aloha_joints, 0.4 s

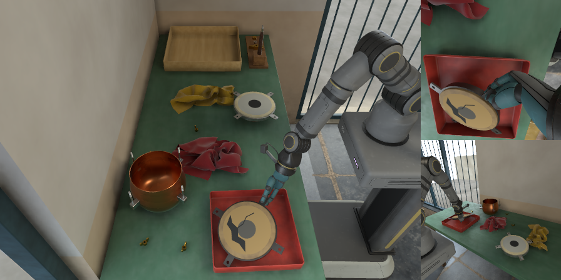R joints -22 40 -1 115 86 15 70, 483 218 88, 59 69 -42, -30 -30 -91, 0, tips 14 42 101, 19 51 105, 4 52 104. Torso joints 587. Base. Camera 638 766 945, 1 -69 -73, -100 -1 0
[-0.382, 0.690, -0.018, 2.002, 1.507, 0.256, 1.225, 0.00, 0.014, 0.042, 0.101, 0.019, 0.051, 0.105, 0.004, 0.052, 0.104, 0.587, 0.000, 0.000, 0.000]

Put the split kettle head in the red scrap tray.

[-0.467, 0.814, -0.105, 1.914, 1.306, 0.287, 1.465, 0.00, 0.022, 0.078, 0.070, 0.015, 0.019, 0.084, 0.004, 0.034, 0.094, 0.587, 0.000, 0.000, 0.000]
